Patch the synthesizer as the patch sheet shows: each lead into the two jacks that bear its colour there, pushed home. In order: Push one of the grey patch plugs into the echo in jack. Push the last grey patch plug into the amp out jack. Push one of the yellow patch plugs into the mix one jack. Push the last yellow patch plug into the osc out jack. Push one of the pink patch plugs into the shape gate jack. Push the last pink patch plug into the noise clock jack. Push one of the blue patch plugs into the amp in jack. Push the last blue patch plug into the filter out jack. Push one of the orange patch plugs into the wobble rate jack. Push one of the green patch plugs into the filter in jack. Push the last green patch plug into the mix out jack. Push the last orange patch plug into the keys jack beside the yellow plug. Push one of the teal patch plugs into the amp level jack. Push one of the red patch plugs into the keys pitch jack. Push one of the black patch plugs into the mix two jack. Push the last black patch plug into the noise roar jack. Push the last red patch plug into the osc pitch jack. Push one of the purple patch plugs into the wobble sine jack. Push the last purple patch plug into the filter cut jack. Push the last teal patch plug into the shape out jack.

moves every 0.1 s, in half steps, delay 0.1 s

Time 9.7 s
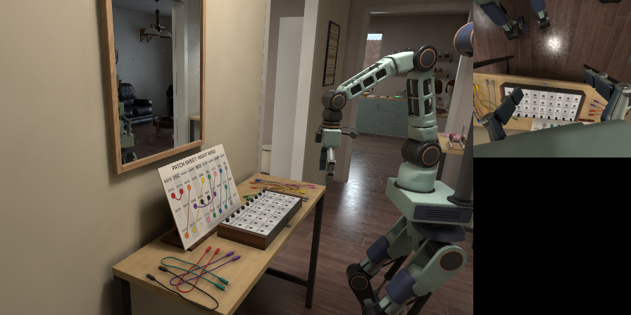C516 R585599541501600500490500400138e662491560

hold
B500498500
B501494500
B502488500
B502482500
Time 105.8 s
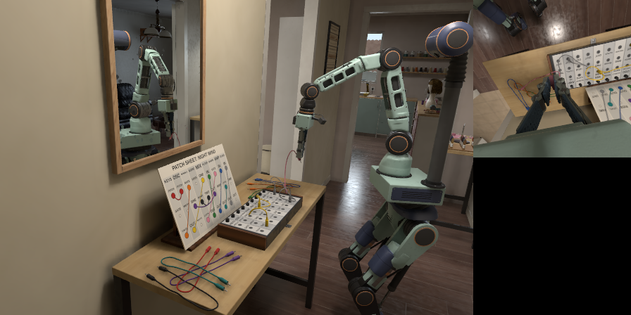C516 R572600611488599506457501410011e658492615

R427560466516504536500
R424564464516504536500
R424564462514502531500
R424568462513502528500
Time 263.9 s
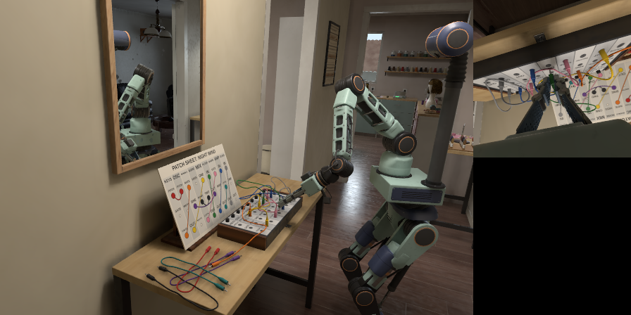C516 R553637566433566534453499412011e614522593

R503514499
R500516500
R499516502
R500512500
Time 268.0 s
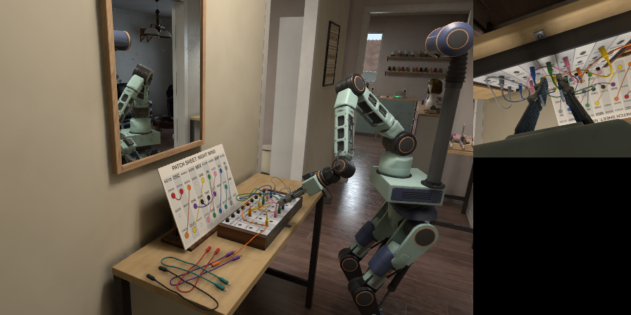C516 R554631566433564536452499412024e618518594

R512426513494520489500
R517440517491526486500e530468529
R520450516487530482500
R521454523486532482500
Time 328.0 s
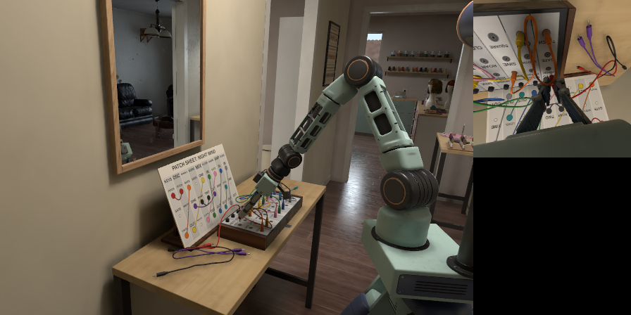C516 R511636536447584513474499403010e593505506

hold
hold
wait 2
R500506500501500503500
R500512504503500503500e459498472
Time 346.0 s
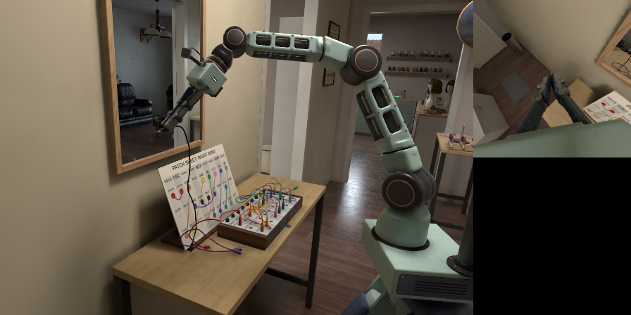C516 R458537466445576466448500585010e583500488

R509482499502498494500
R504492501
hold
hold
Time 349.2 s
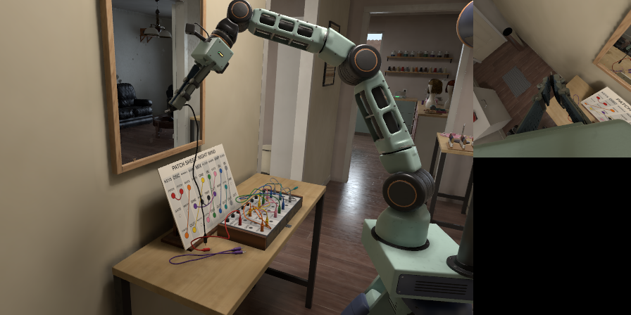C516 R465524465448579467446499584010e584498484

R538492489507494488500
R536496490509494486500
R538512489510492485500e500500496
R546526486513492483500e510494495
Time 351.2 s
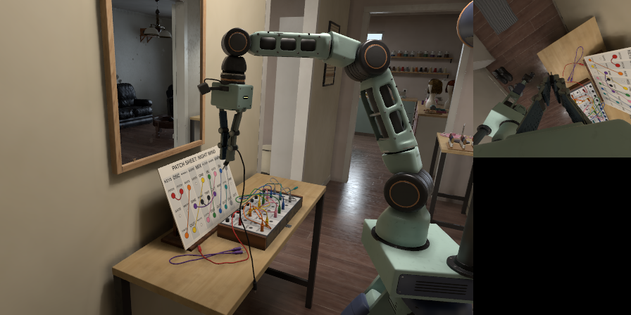C516 R497563466499600500426499567010e584497479

R544578564525488480500e491506512
R544576570525488480500e492506510
R542572574525488480500e490506509
R539570577526486482500e488508510
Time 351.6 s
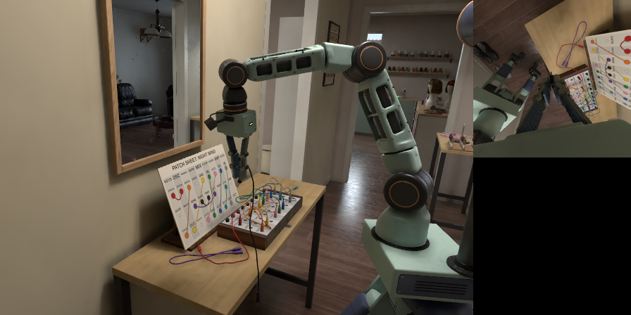C516 R506580480514597519420500560010e582498481

R539568582528486483500
R539564583528488483500
R535562586525488484500
R533558588523488485500
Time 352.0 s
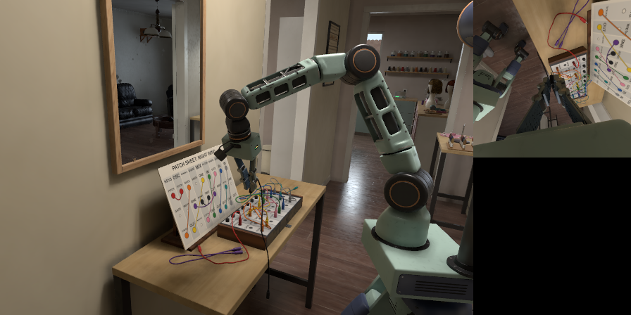C516 R514595498523589540414500551010e579500483

R532556589517492489500e491514524
R531554591510496495500e499512532
R531550593505498498500e504510534
R530546595e508510535
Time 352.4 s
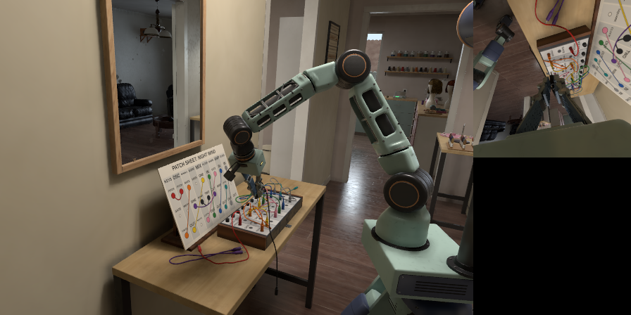C516 R521607518527582550412500547010e577503490

R529542597502498501500e510510536
R531540598e509510538
R532538600e510514540
R532536602
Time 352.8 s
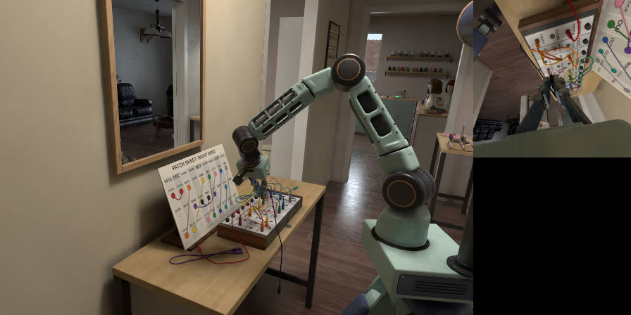C516 R528617540527582551411500546010e579506498

R531532604500500500500
R530530599
R525534585e504524540
R519540563e498528538
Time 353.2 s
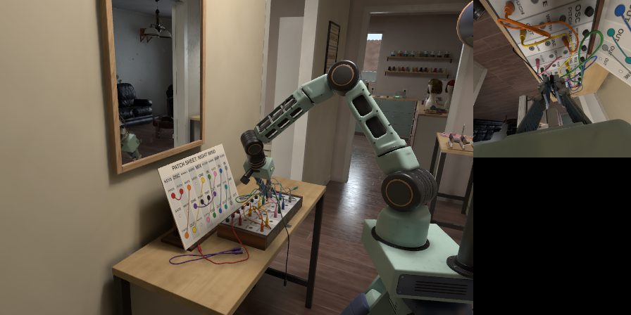C516 R534624562527582550412501547010e580511507

R510546536e490528531
R505548515501498498500
R500540504
R498526499500500500500
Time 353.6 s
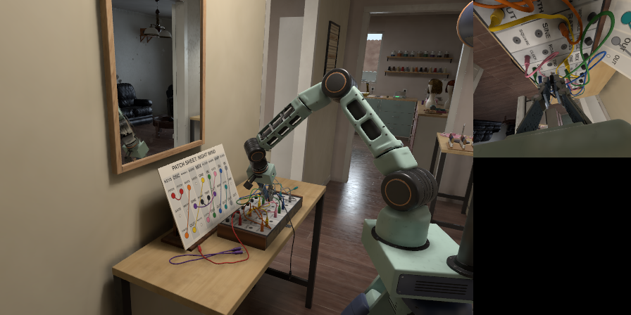C516 R536634569528582551411502546010e577517512

R500512500
hold
hold
hold
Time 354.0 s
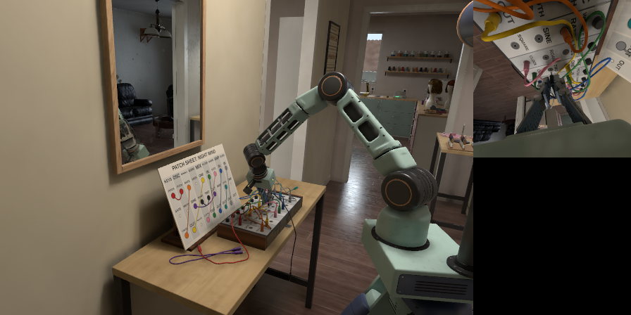C516 R536636569527582551411501546010e577518513

hold
hold
hold
hold
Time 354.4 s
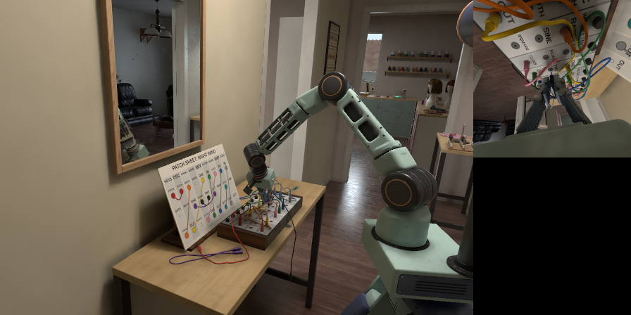C516 R536636569527582551411501546010e577518513

hold
hold
hold
hold
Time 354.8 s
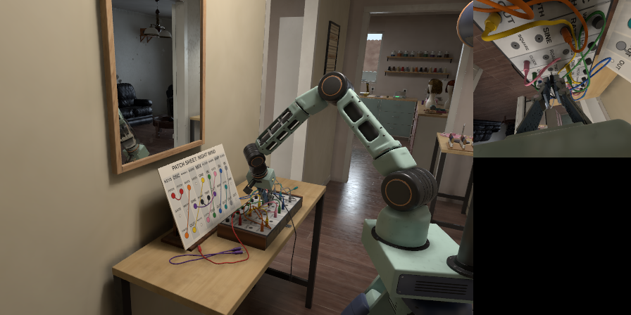C516 R536636569527582551411501546010e577518513

hold
hold
hold
hold
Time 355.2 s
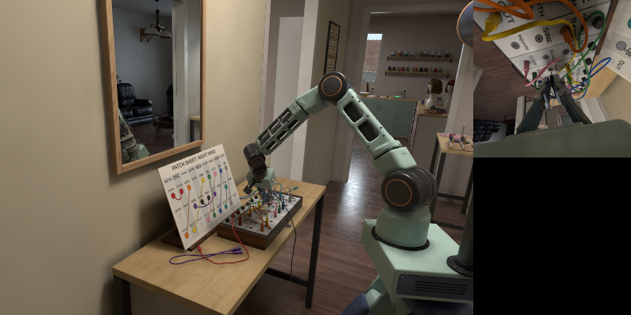C516 R536636569527582551411501546010e577518513

R500502500
R501506503
R503510503
R503512503
R502514501
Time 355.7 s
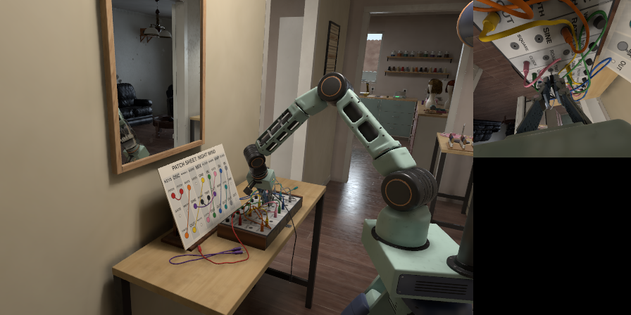C516 R537638569527582551411501546010e576519514

R500516500
R498516499
R500512500
R500508500
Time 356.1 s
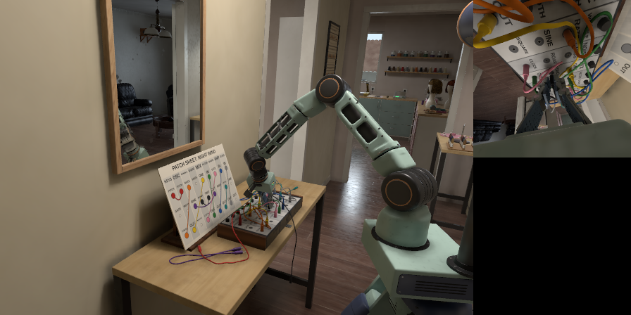C516 R537640569528581551411501546010e575520514

hold
R500504500500500500500
hold
hold
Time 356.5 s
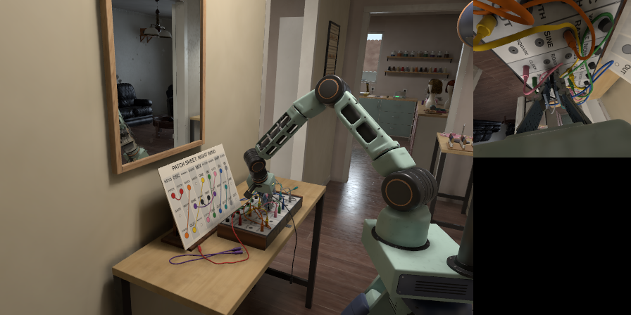C516 R537641569528581551411501546010e575520514

hold
R498510499
R498518499
R498524499
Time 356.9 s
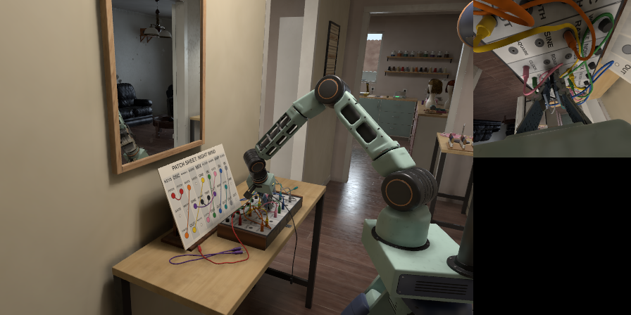C516 R537641569528581552411501546010e574521514

R498528499
R500526500
hold
hold
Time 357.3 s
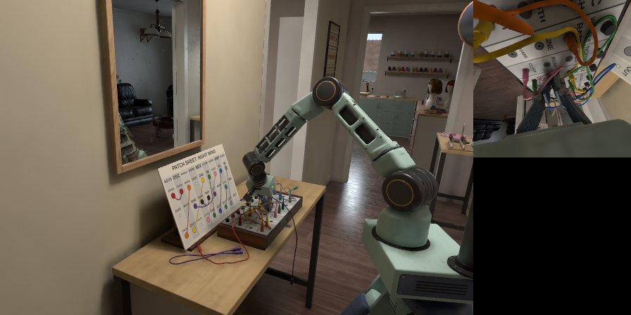C516 R537643569528580553411501546010e573522514

hold
hold
R500508500497500501500
R500498500500500500500
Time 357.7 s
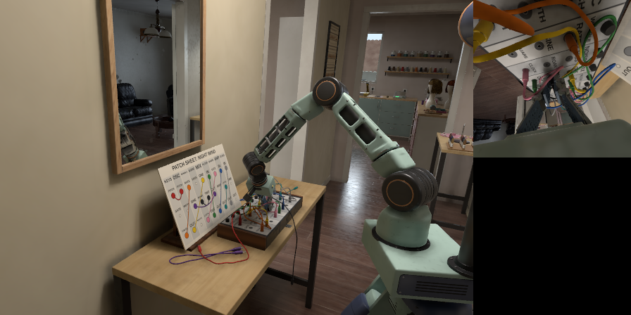C516 R537643569528580553411501546010e573521514

R500496500
hold
hold
R500496500500500500510
R500496500500500500508
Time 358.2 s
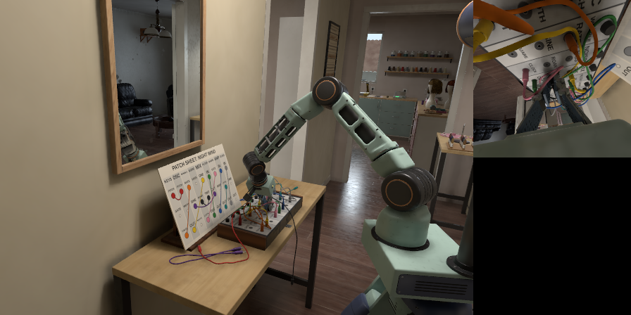C516 R537643569528580552411501546010e573521514

hold
hold
hold
hold
R508480514500500500512e516492504
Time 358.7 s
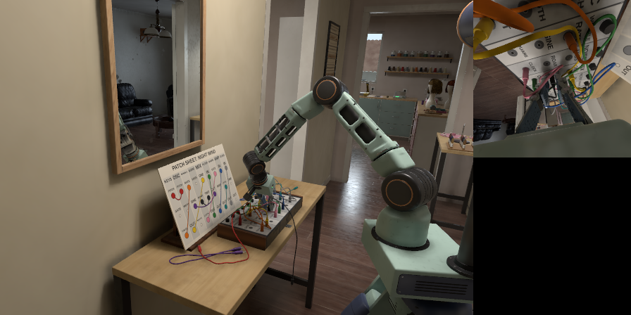C516 R537642569528580552411501547018e573521514

R515464527e526484504
R514470525e521486502
Re506496500
hold
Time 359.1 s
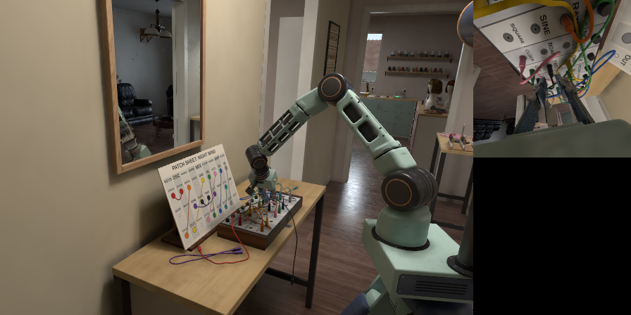C516 R539637573528581552411501547029e577518514

hold
hold
hold
R497488497
R495474492
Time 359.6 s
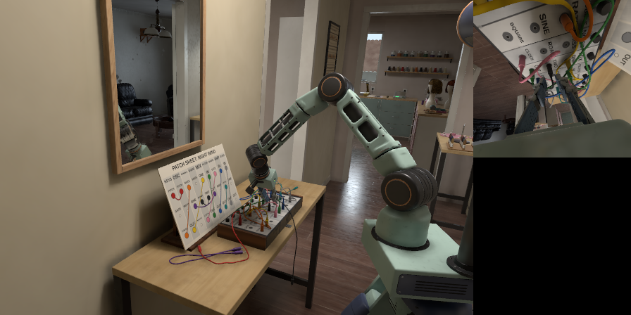C516 R539637572528581552412501547029e577518514

R489452483
R487436478
R492428476500492500500
R500426477497486501500e544454468
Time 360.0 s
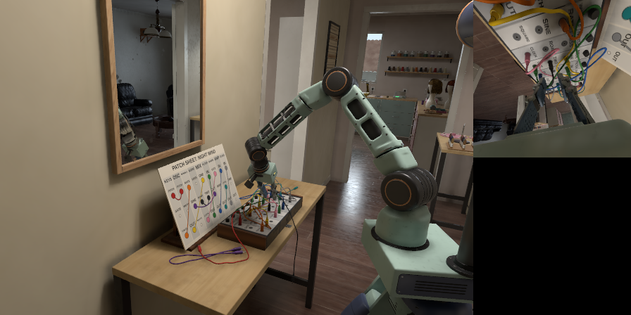C516 R537628567526582551411500545031e581511508

R515428478493478502500
R532460478489472502500
R542478484487468501500
R547486484487468501500
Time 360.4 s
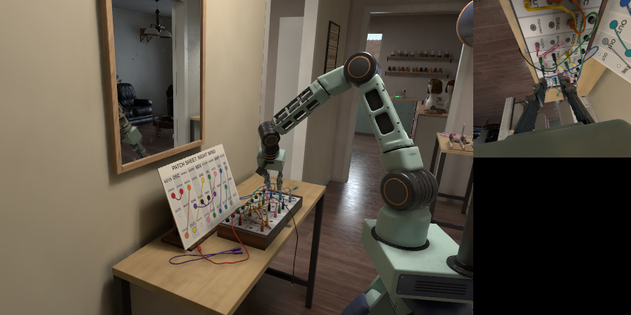C516 R543617563514586550404500527030e595501500

R549490484487468501500
R548494486489470502500
R536496490491478501500
R522498493494486500500
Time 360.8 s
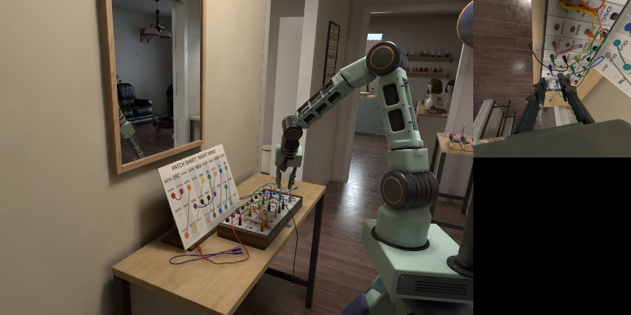C516 R553615560502590544400500506030e606495492

R510500497
hold
hold
hold
